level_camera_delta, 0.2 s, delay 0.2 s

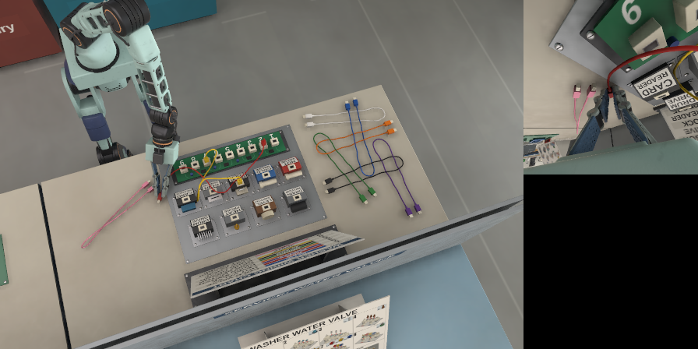R -293 1522 539, -11 78 -62, 99 0 -17, 11. Base. Camera 1550, 3 93 37, 100 -3 0

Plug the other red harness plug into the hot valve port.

R501489500500500500489 B500500500
